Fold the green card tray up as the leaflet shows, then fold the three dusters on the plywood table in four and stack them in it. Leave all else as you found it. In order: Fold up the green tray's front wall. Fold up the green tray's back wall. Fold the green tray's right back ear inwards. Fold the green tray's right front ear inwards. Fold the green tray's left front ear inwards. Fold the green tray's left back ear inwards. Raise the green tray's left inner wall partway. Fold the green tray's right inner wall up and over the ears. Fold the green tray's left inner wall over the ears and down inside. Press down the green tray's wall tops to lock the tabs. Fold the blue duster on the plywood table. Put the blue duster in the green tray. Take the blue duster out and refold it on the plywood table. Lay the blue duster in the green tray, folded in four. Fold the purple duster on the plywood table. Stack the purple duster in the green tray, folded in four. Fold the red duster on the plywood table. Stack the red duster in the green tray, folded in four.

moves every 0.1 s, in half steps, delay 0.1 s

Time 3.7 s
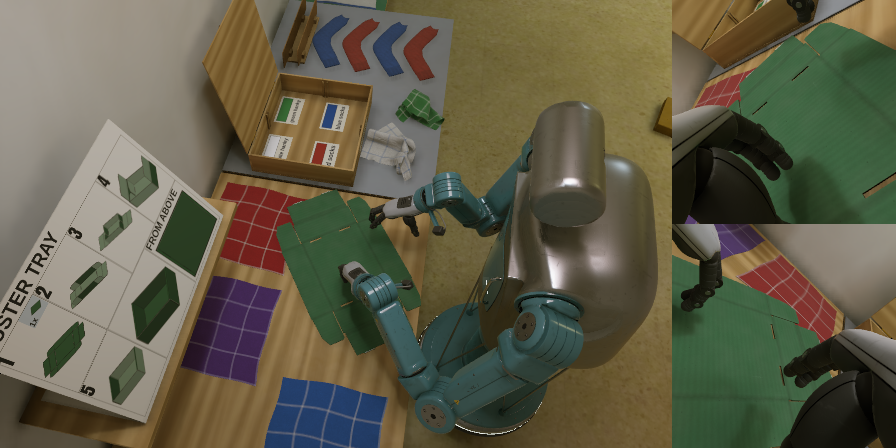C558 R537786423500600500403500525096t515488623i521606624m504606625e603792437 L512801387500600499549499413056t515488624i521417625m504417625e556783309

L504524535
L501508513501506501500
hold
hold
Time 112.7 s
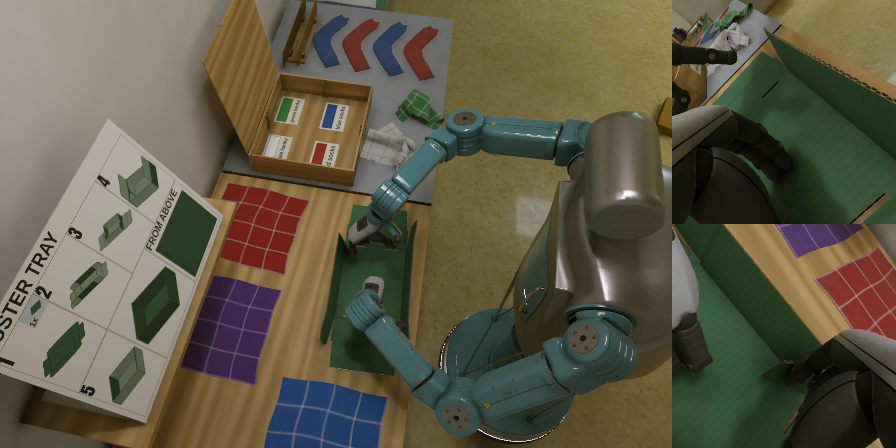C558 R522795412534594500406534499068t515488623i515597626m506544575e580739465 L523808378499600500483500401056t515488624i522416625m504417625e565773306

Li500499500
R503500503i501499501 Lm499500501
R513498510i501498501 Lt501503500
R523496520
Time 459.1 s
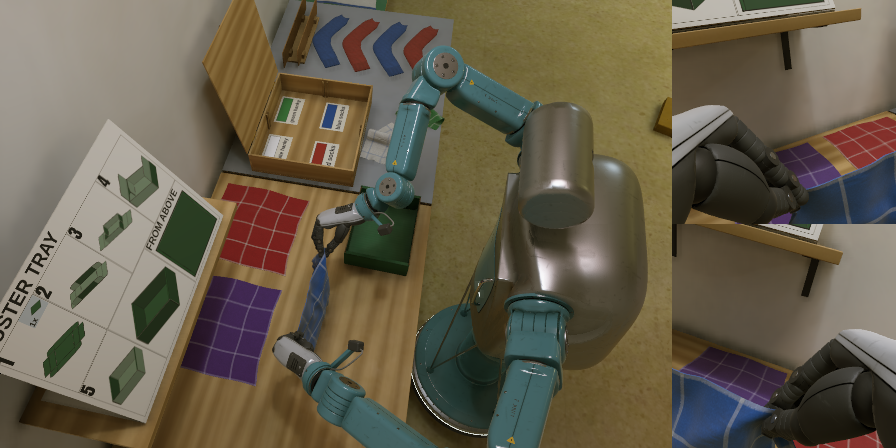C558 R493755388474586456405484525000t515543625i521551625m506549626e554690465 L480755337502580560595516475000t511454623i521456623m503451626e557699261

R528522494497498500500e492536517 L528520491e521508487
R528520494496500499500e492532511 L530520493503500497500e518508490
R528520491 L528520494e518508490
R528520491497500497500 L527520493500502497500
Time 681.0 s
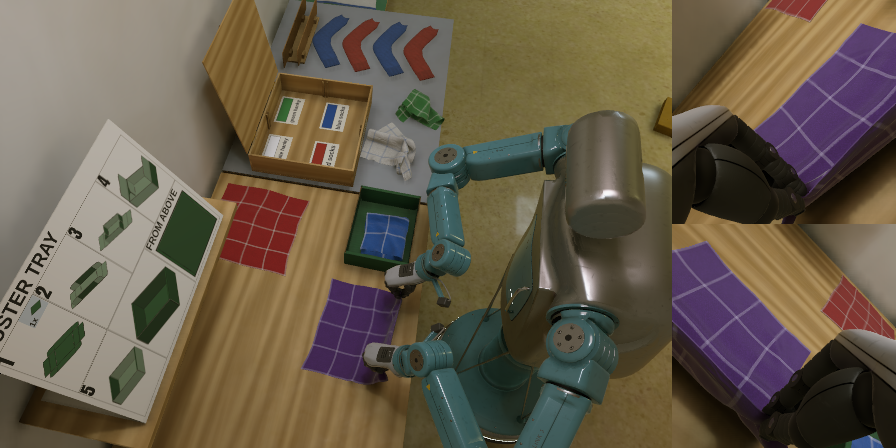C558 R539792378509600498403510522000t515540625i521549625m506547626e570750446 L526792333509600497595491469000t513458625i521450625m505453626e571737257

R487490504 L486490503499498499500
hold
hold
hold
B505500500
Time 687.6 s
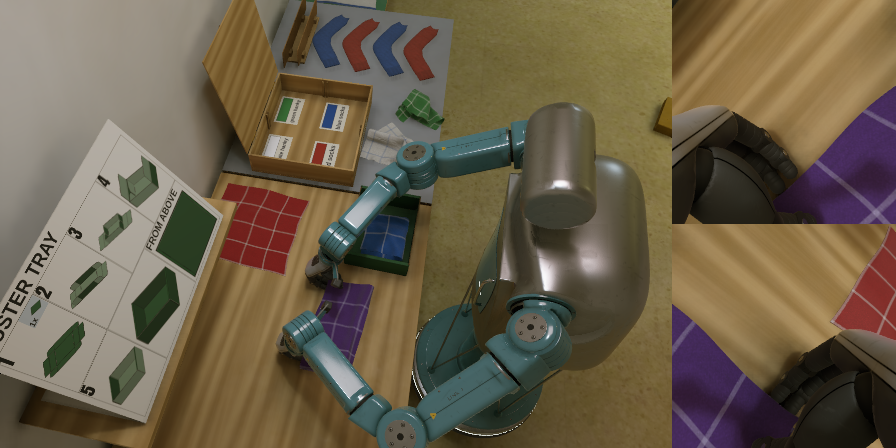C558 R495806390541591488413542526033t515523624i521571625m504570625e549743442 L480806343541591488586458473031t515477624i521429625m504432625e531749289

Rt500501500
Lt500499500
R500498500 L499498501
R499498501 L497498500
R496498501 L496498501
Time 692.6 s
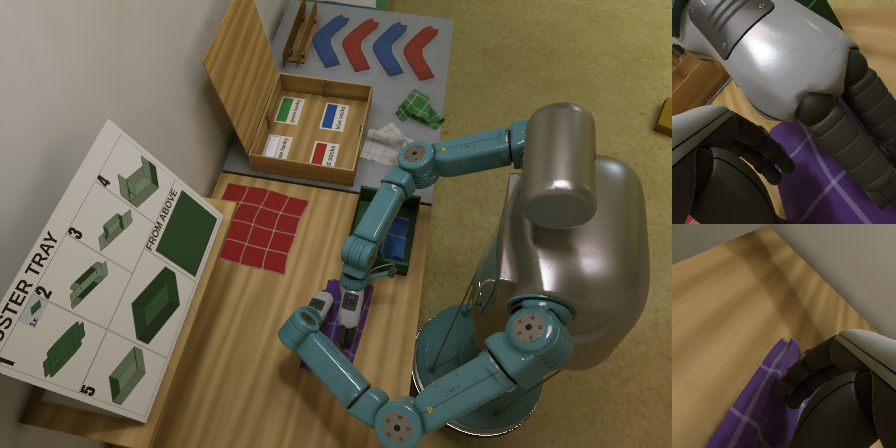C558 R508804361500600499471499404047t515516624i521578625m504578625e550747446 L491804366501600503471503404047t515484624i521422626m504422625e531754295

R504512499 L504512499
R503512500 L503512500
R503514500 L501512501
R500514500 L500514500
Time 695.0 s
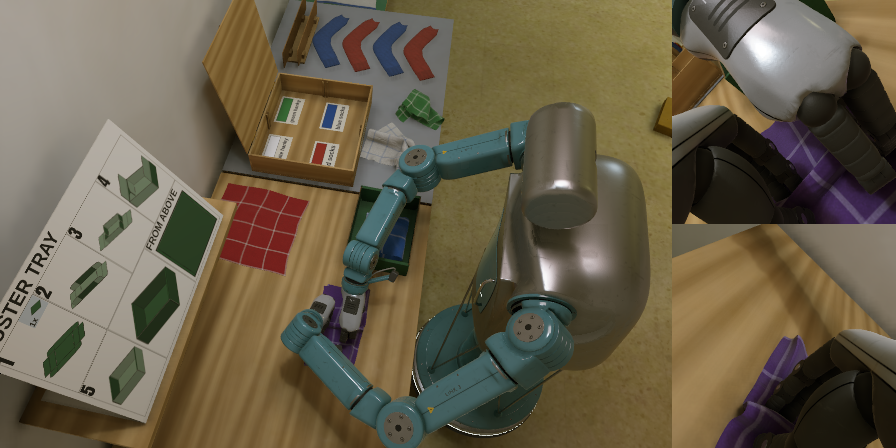C558 R509808361499600499471499404018t515527624i521558626m504561625e551750445 L491808366501600502471502404012t515472625i521446626m504443625e532756295

Rt500505500i500494500m500496500 Lt500493500i500506499m500505500
Rt501506500i500495500m500496500 Lt500493500i500505499m500505500
Rt501506500i500494499m500495500 Lt500497499m500505500
Rt501507499i500493498m500495500 Lt500495499i499502500m500501500
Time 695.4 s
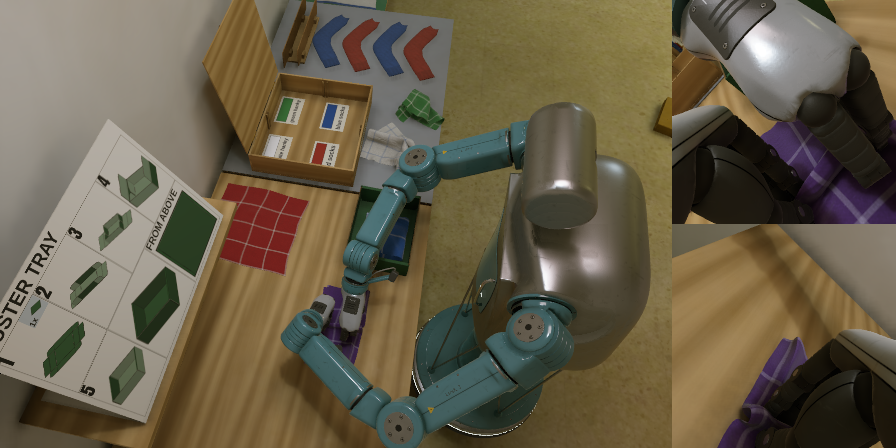C558 R509808361499600499471499404009t515531625i521553626m504556625e551750445 L491808366501600502471503404004t515469626i522450626m504449626e532756295

Rt501505500m500495500 Lt501483495i498509496m500504497
Rt500502499m500495500 Lt502473491i498515493m501507496
Rm500495500 Lt503467486i497520490m501510494
Rt501505499i500499500m500498499 Lm501509495
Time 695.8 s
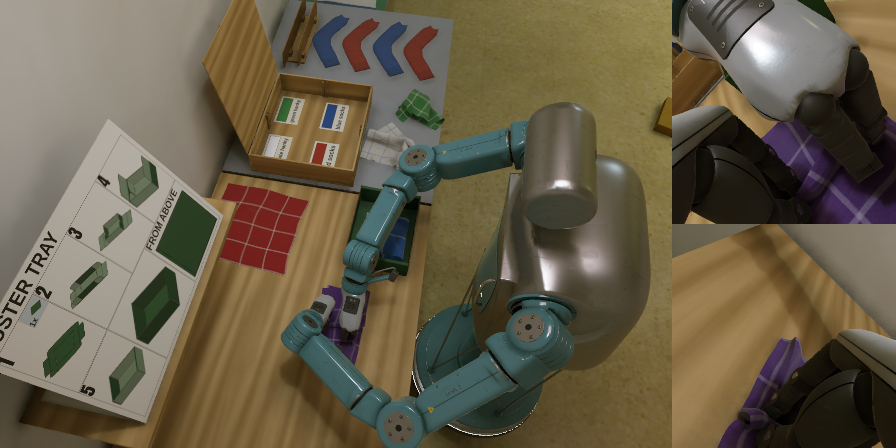C558 R509808361499600499471499404004t514532625i521549625m504552626e551750445 L492808366501600502471503404001t514466625i519450625m504450625e532756295

Rt502516496i499494498m501497498
Rt503526491i498487494m501494496
Rt504532487i498482491m501491495
Ri499481491
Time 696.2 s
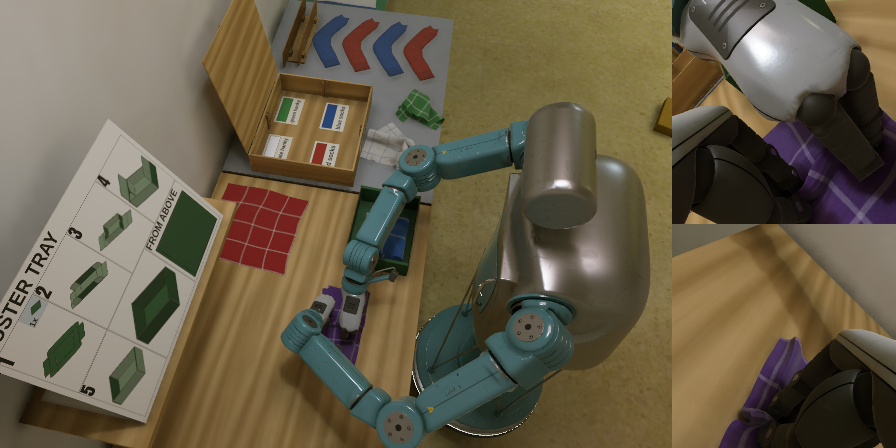C558 R509808361499600499471499404000t513534624i518549625m504550625e551750445 L492808366501600503471503404000t515465625i522451625m504450625e532756295

Ri501481491
Rm501491495
Rt504531487m501490495
Rm500490495
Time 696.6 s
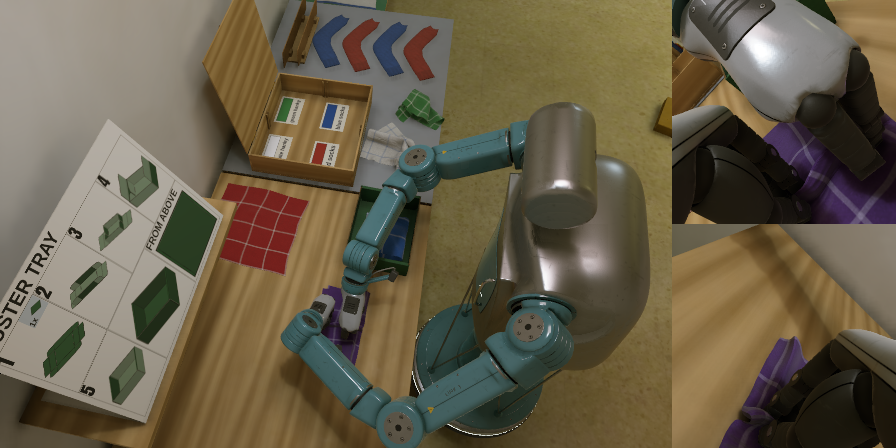C558 R509808361499600499471499404000t514535625i521549625m505550625e551750445 L492808366501600503471503404000t515465625i522451625m504450625e532756295

hold
hold
hold
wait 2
R500490500 L501490499
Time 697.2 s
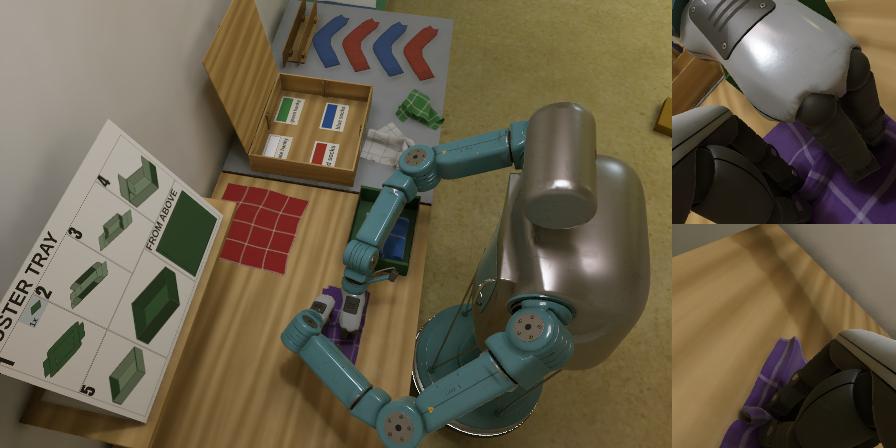C558 R509808361499600499471499404000t514535625i521550625m503550625e551750445 L492808366501600503471503404000t515465625i522451625m504450625e532756295

R500472500 L501472499e494482492
R500458500 L500460500
R501456501i498480490 L500456500
R503458500 L501458501
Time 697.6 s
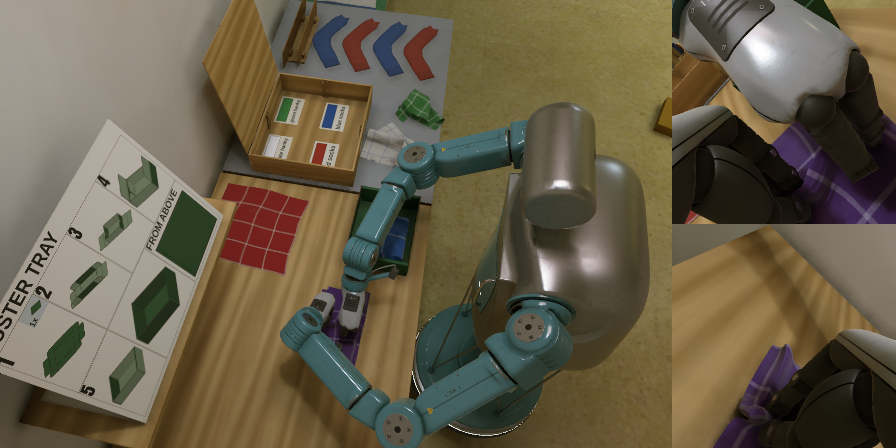C558 R509805361500600499471499404000t514535625i521549625m503550625e550747446 L492804366501600503471503404000t515465625i522451625m504450625e531753293

R501456501e490472510 L500458500
R504456501 L504458501
R504458504 L501456501
R506460503500498500500 L503460503
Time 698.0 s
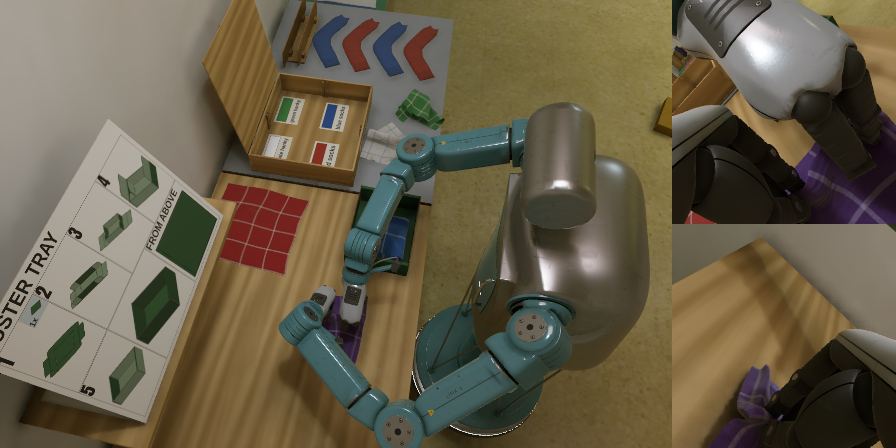C558 R510794361499600499471499404000t514535625i521549625m503550625e549742448 L492794366501600503471503404000t515465625i522451625m504450625e530750292

R506462503 L504462504500498500500
R507466507 L507464507
R510466510 L509466508
R513466513501498499500 L513468513500498500500
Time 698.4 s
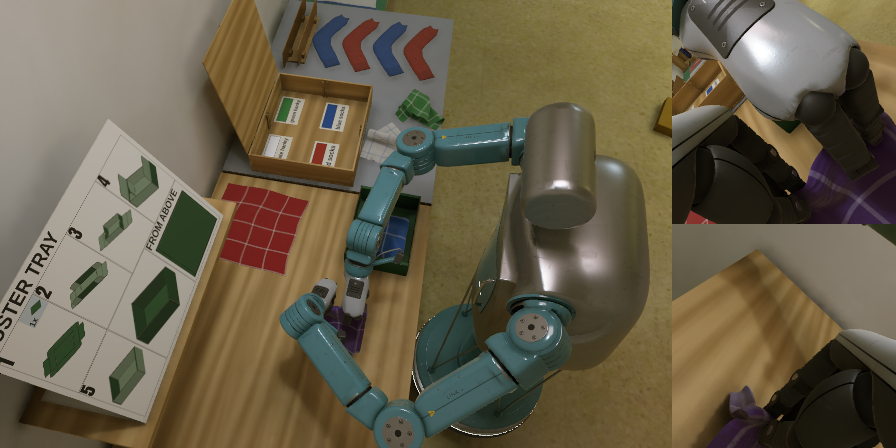C558 R511786362499600499472499404000t514535625i521549625m503550625e548738450 L493786367501600503472503404000t515465625i522451625m504450625e529748292

R514468517 L514468517
R518470521500498500500 L517468520
R521470524499498499500 L520470523500498500500
R523470528 L523472525
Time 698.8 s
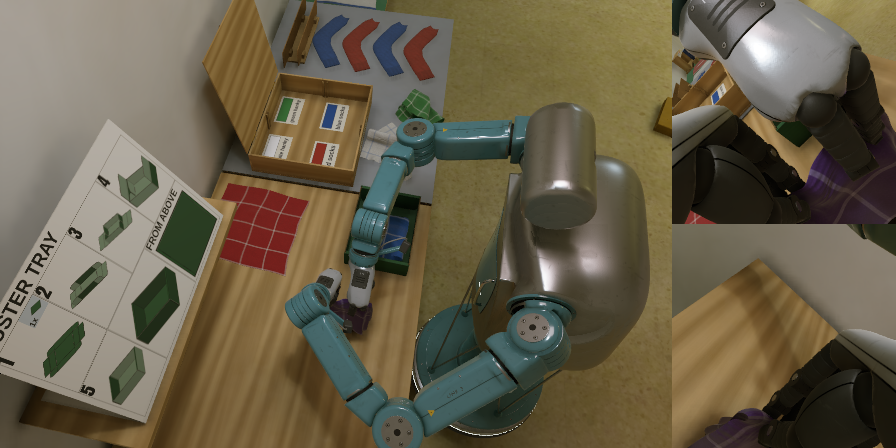C558 R514779366499600500473499404000t514535625i521549625m503550625e548735455 L496779370501600502473503404000t515465625i522451625m504450625e528746292

R524472530501498499500e504480535 L524472527
R527474530 L526474531
R526478528500498500500 L524476530500498500500
R517488520 L516486518
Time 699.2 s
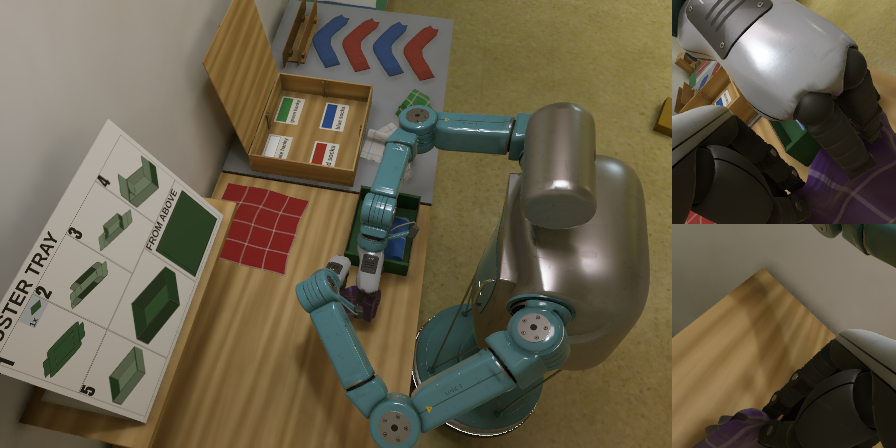C558 R518773371500600499474499403000t514535625i521549625m503550625e549732462 L501774375500600502474502403000t515465625i522451625m504450625e527744294

hold
hold
hold
R500500500 L500500500
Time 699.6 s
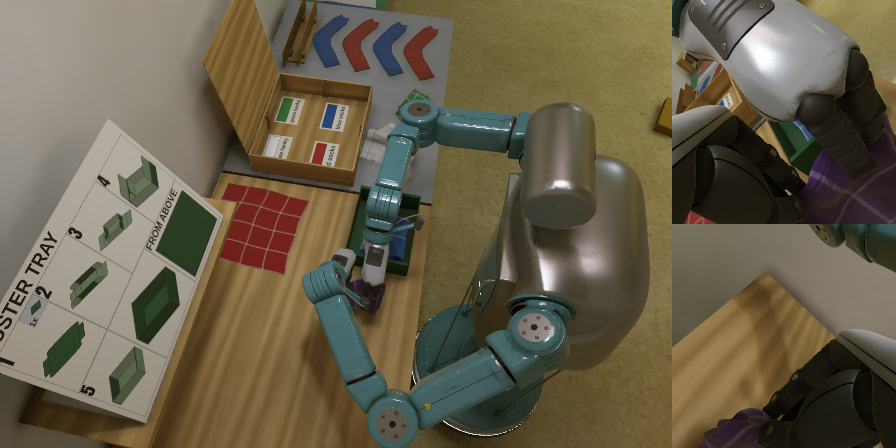C558 R521771374500600499475499403000t514535625i521549625m503550625e550731465 L503771379500600502475502403000t515465625i522451625m504450625e526744295

hold
hold
hold
hold
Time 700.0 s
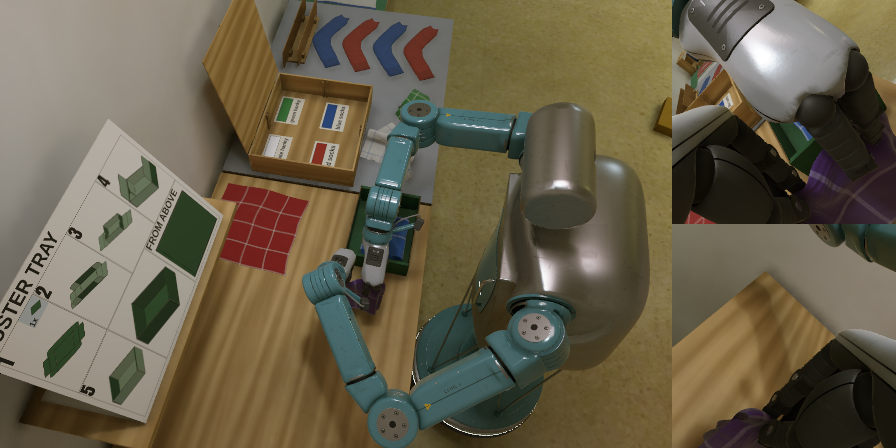C558 R521771374500600499475499403000t514535625i521549625m503550625e550731465 L504771379500600502475502403000t515465625i522451625m504450625e526744295

hold
hold
hold
hold
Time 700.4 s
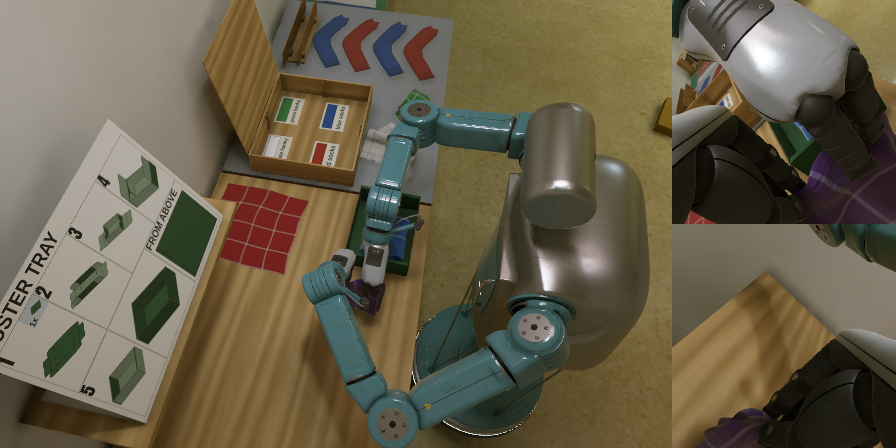C558 R521771374500600499475499403000t514535625i521549625m503550625e550731465 L504771379500600502475502403000t515465625i522451625m504450625e526744295

hold
hold
hold
hold
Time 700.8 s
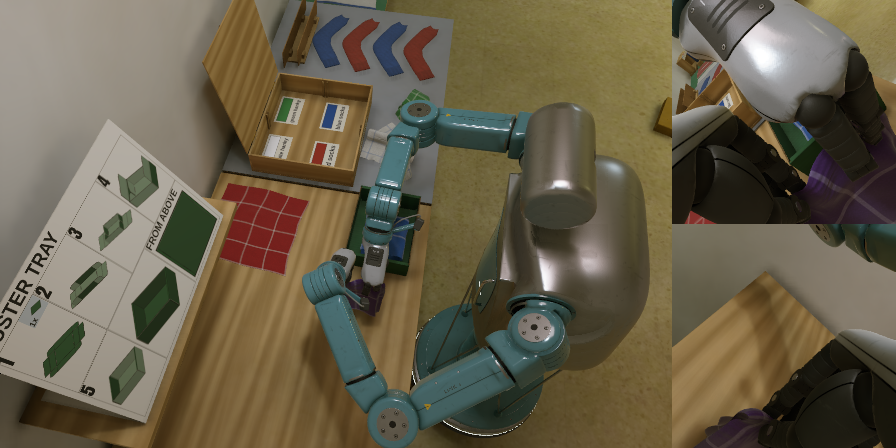C558 R521771374500600499475499403000t514535625i521549625m503550625e550731465 L504771379500600502475502403000t515465625i522451625m504450625e526744295

hold
hold
hold
hold
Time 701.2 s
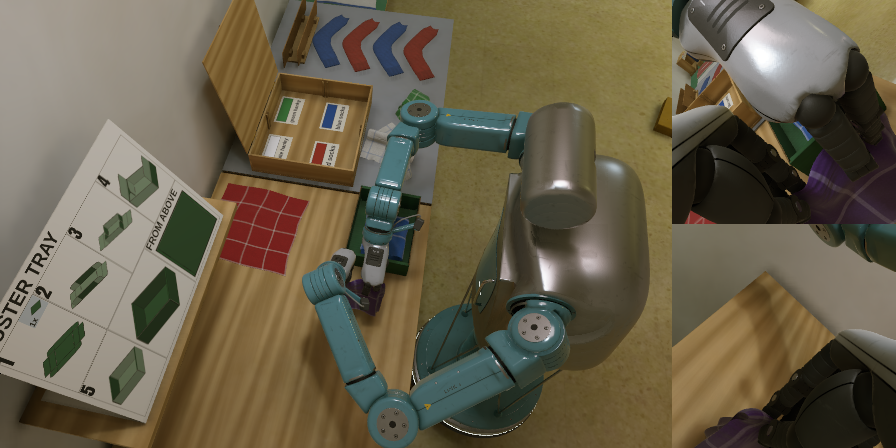C558 R521771374500600499475499403000t514535625i521549625m503550625e550731465 L504771379500600502475502403000t515465625i522451625m504450625e526744295

hold
hold
hold
R511502514500498500500 L510502513e497496503
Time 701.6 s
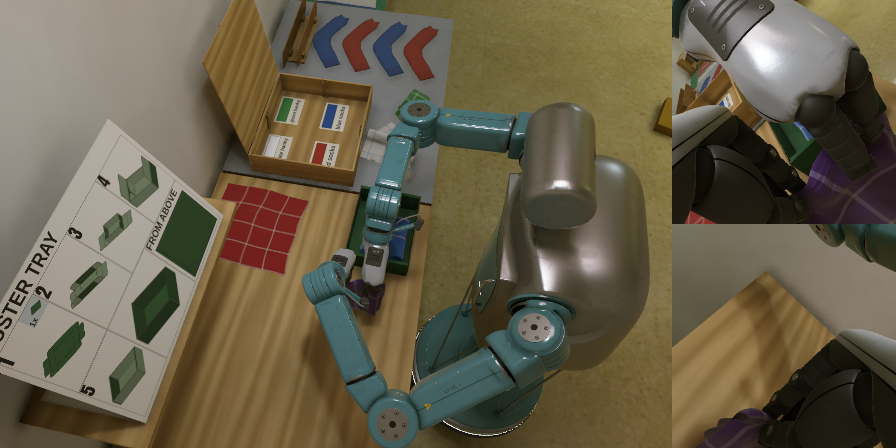C558 R521771374500600499475499403000t514535625i521549625m503550625e550731465 L504771379500600502475502403000t515465625i522451625m504450625e526744295

R523502525 L521504524500498500500
R527504532500498500500 L527504532
R524504532500498500500 L526504531500496500500
R521504532500496500500 L523504531
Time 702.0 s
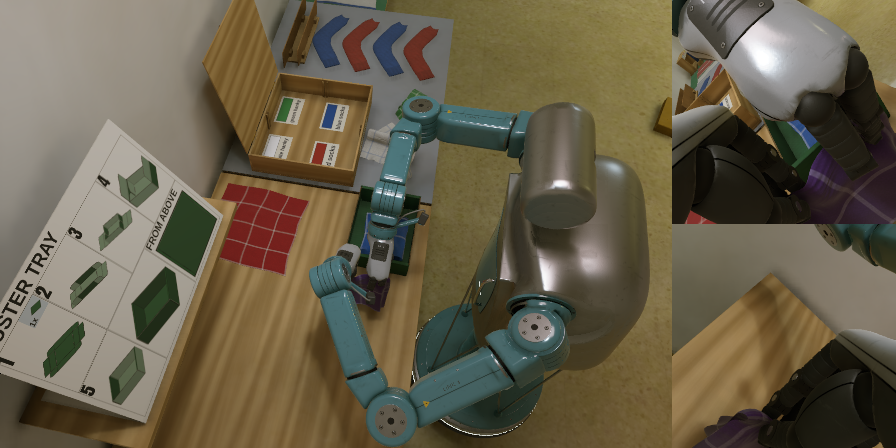C558 R524772377499600499476499403000t514535625i521549625m503550625e552732470 L506772382501600502476502403000t515465625i522451625m504450625e525744297

R521502532 L520502534500498500500
R520502534501498499500 L517500534500498500500
R516502535 L516500535
R514502537 L514502534
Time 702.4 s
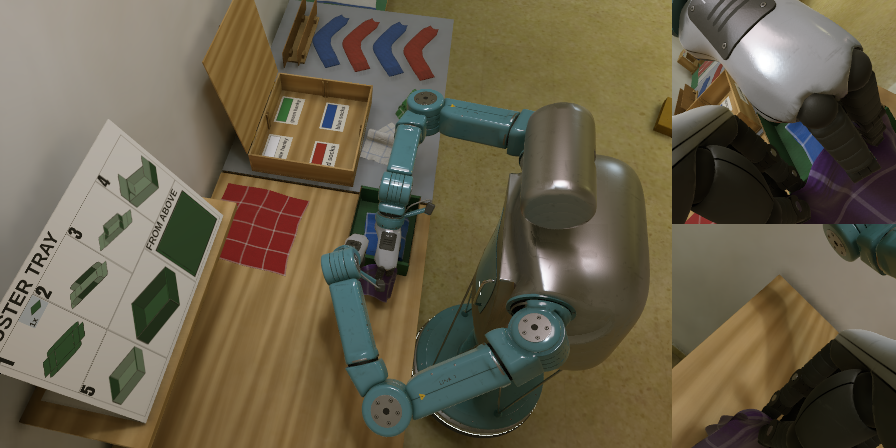C558 R529772384499600499478499403000t514535625i521549625m503550625e555733477 L511772389500600502478502403000t515465625i522451625m504450625e524745301

R514500537 L514502537
R514500537 L513500538
R514500537 L513500538
R513500538e524494535 L513500538
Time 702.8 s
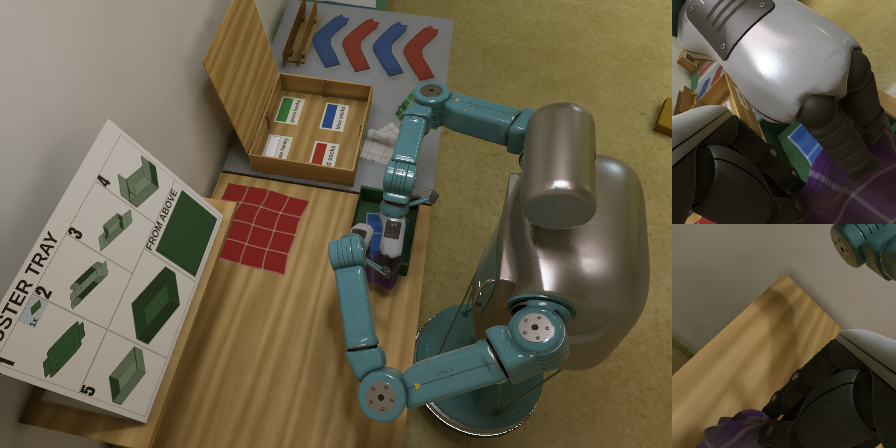C558 R532772392500600500478499402000t514535625i521549625m503550625e560733484 L514772396500600502478502402000t515465625i522451625m504450625e522746307

R513500538e526494534 L511500537
R511500537e527496535 L510500535
R511502537 L510500535
R510504538 L509504537
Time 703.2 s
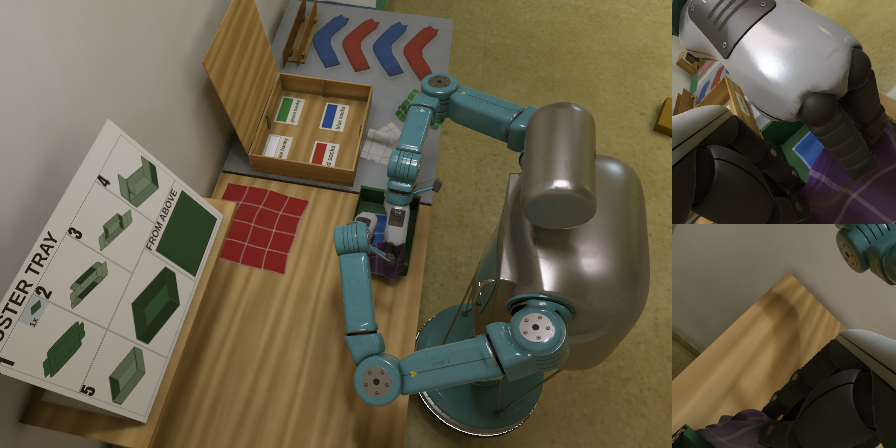C558 R535773401499600499478499402000t514535625i521549625m503550625e565733491 L517772405501600502478502402000t515465625i522451625m504450625e521746314

R510506538 L510506538
R509510537 L509510537
R509514537 L509514537
R509516537 L510518535
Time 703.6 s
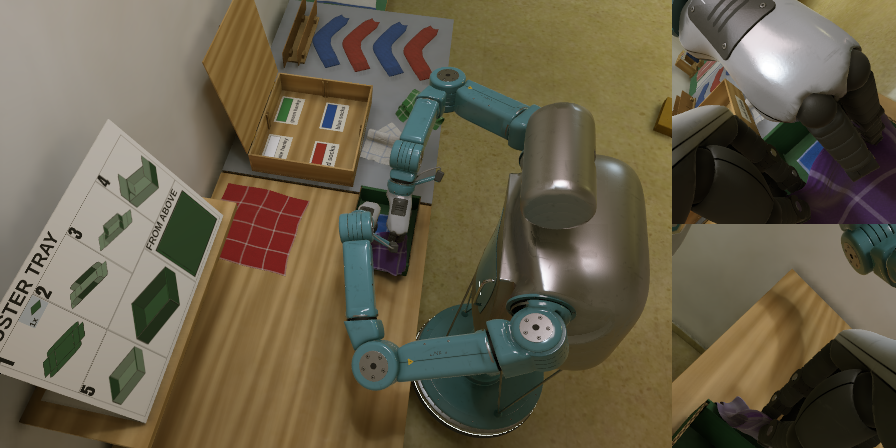C558 R537774409499600500478499402000t514535625i521549625m503550625e571733498 L519774413500600502478502402000t515465625i522451625m504450625e520746322

R510518535 L510518535
R510520533 L507520533
R509522531 L507522530
R507524530 L506522528
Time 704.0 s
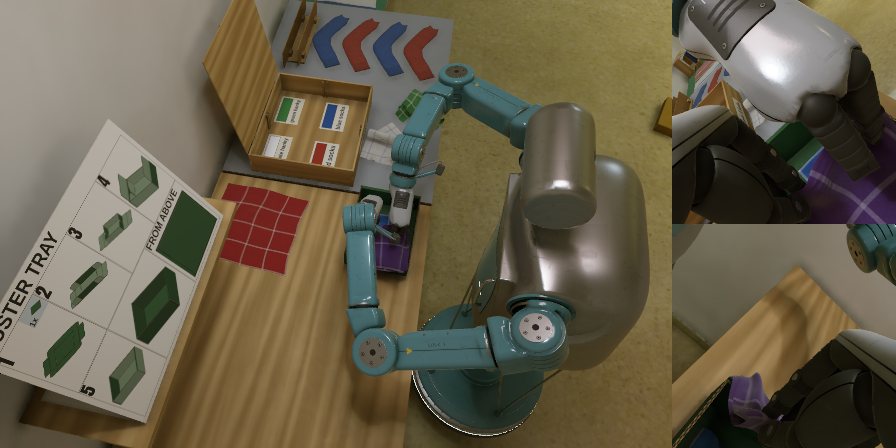C558 R539778417500600500478499402000t514535625i521549625m503550625e578735503 L521778421501600502478502402000t515465625i522451625m504450625e521748328

R506526528 L506524528
R506528525 L506528525
R506530525 L506530523
R504534524 L504532521e506508517
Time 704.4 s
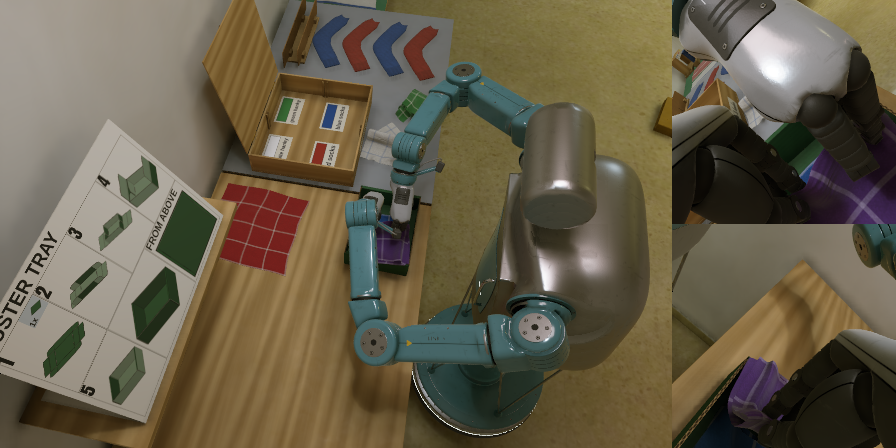C558 R541783422500600500478500402000t514535625i521549625m503550625e584737506 L523783426501600502478502402000t515465625i522451625m504450625e522750333

R504532521 L503532520e506508514
R503520511 L501520513
L501508504
R500502500
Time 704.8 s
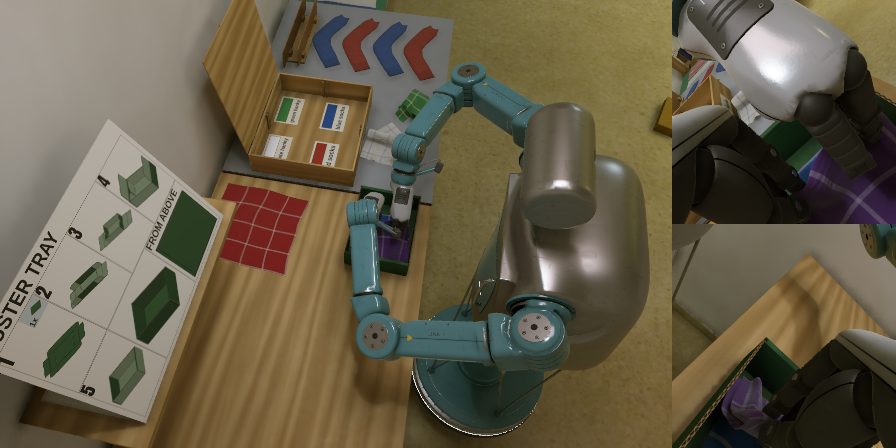C558 R541789427500600500478500402000t514535625i521549625m503550625e588739507 L524789430501600502478502402000t515465625i522451625m504450625e524752336

hold
hold
hold
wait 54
R501510507 L500510508
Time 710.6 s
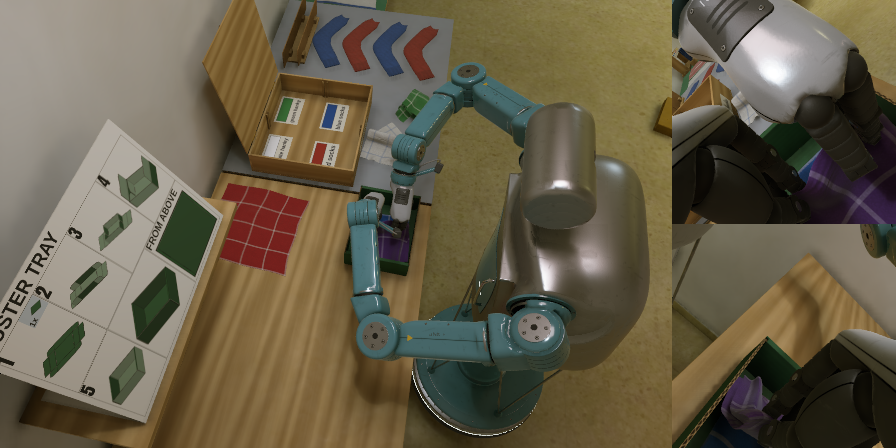C558 R541789427500600500478500402000t514535625i521549625m503550625e588739507 L524789430500600502478502402000t515465625i522451625m504450625e524752336

R503522514 L501522516
R503528520 L503528520
R503526523 L503526520
R501524521 L503524520
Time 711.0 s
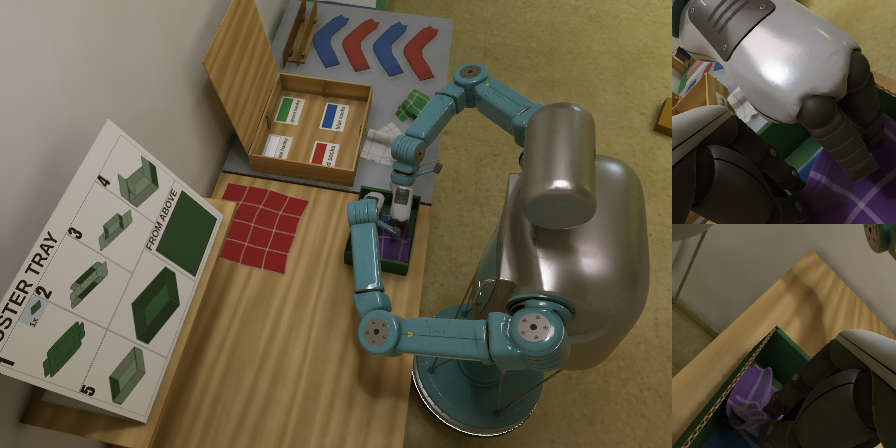C558 R542794430500600500478500402000t514535625i521549625m503550625e590740508 L524793434501600502478502402000t515465625i522451625m504450625e525754339

R504524521 L501524521
R504524521 L501524521
R503522523 L503524523
R503522525 L504522524
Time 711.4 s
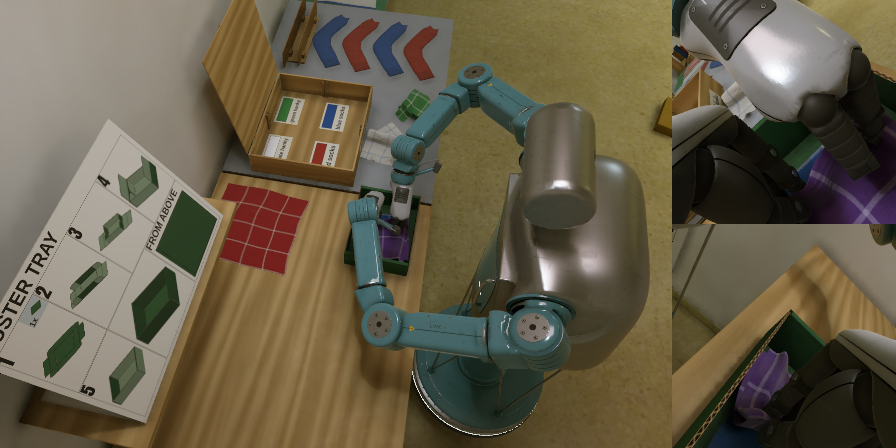C558 R543799434500600500478500402000t514535625i521549625m503550625e594741509 L525799438501600502478502402000t515465625i522451625m504450625e527756343

R506520525 L506518525
R507516527 L506516525
R506512528 L504512527e504492524
R503508517 L503506517e499488516
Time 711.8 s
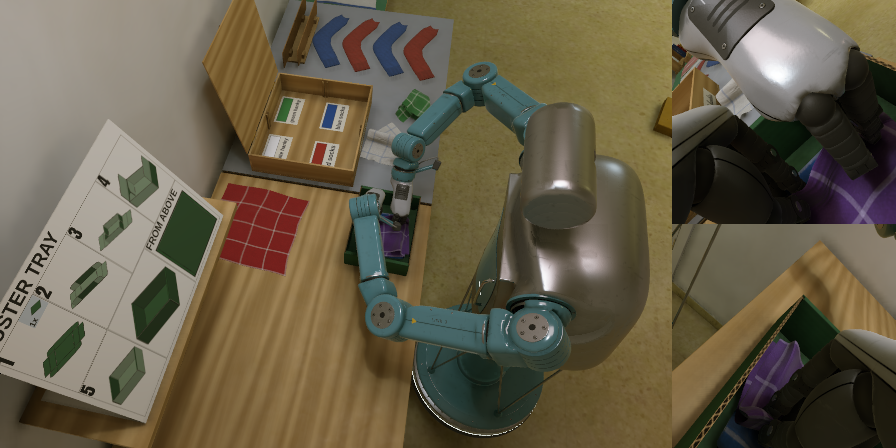C558 R544802439500600500478500402000t514535625i521549625m503550625e598741511 L526802443501600502478502402000t515465625i522451625m504450625e529757348

L500502506
R500500500
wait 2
L500500500
hold
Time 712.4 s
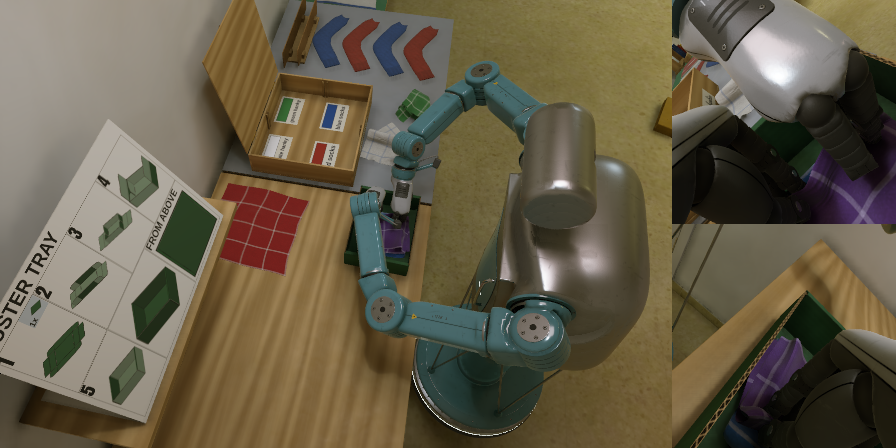C558 R544803441500600500478500402000t514535625i521549625m503550625e599741511 L526803445500600502478502402000t515465625i522451625m504450625e529755350

R501500499
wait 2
R500498500
Rt503522491i499490495m501497497 L500498500t502479492i498511495m500503497
R500496500t501504497i500507500m501509499 L500496500t501496498i499494500m500490500
Rt501491500i499513500m501514500 Lt500509500i499487500m500487500
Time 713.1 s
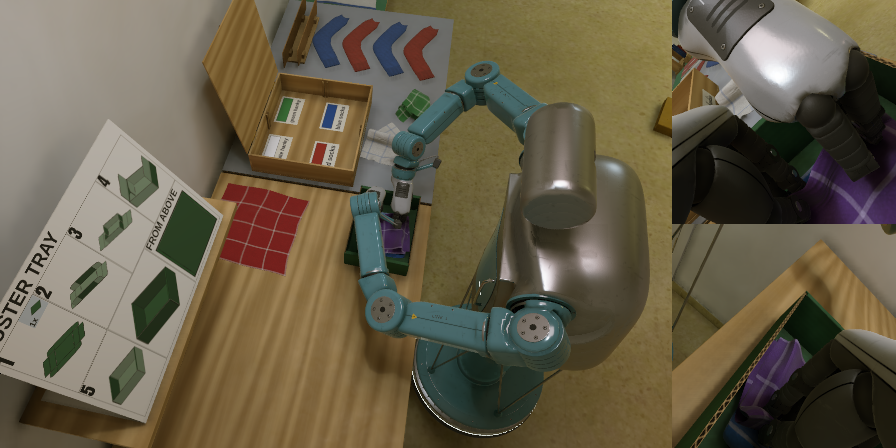C558 R544803441500600500478500402000t515536624i522550625m503551625e599741511 L526803445500600502478502402000t515465624i523450625m504449625e529755350

R500496500t500487501i499517501m501513500 L500498500t500512500i499482500m501483500
Rt500486501i499517500m500512501 L500496500t500513501i499483500
R500496500t500494500i500509500 Lt500506500i499491500m500494500
L500496500t500501500
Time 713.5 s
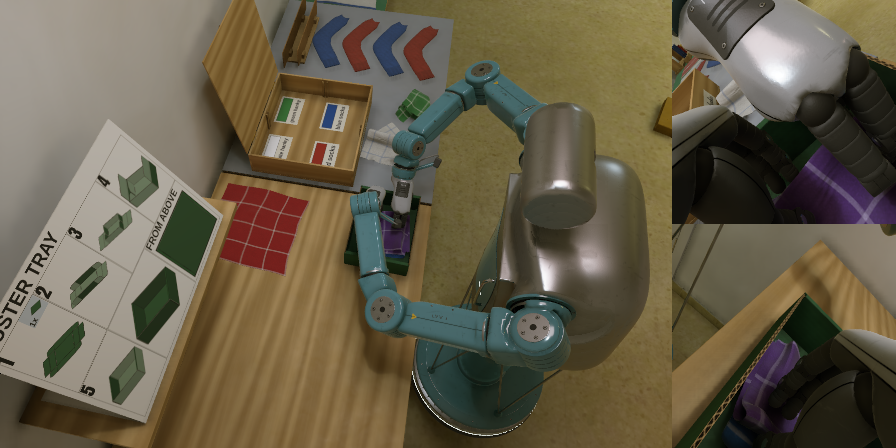C558 R544802441500600500478500402028t515525624i521568626m504567625e599741511 L526802445500600502478502402029t515475624i521432625m505431625e529755350

R500498500m500501500
R500498500i500499500
Rt500501500 L500498500
hold
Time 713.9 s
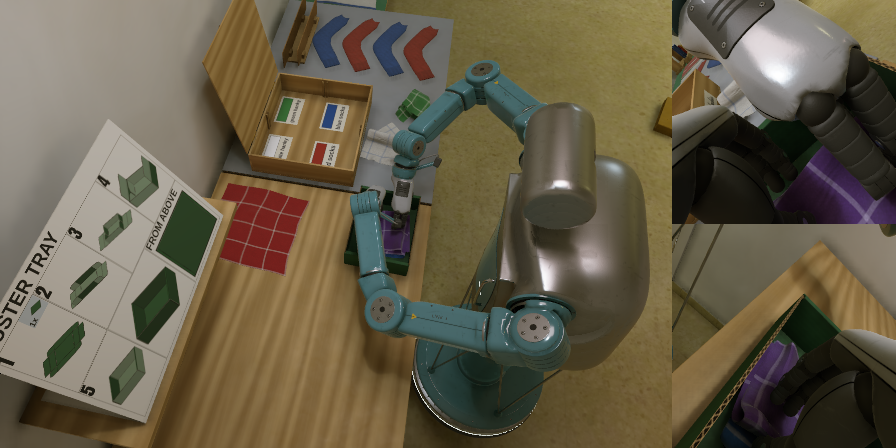C558 R544802441500600500478500402030t515524624i521569625m504569625e599740511 L526802445500600502478502402029t515475624i521431625m504431625e529755350

hold
hold
R500486500e500488503 L500486500
R500472500e500482506 L500474500
R500466500 L500466500
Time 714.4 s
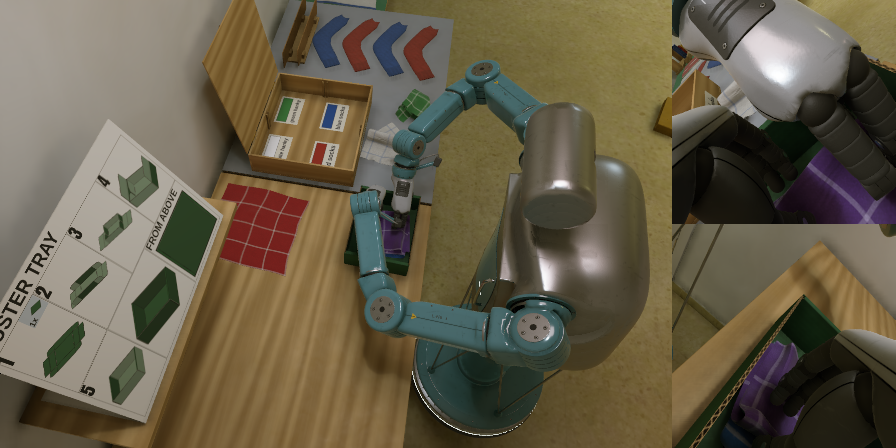C558 R544801441500600500478500402029t515525624i521569625m504569625e599739512 L526801445500600502478502402029t515475624i521431625m504431625e529754350

R501468501 L500468500
R500468500 L500468500
R500468500 L500468500
R500466500 L500466500
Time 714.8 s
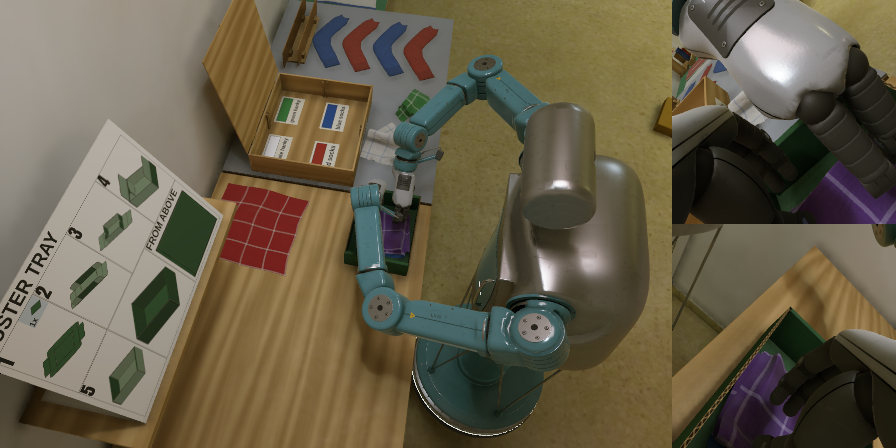C558 R544794441500600500478500402029t515525624i521569625m504569625e599736513 L526794445500600502478502402029t515475624i521431625m504431625e527751350

R500466500 L500466500
R500468500 L500468500
R500470500 L500470500
R500482500 L500480500
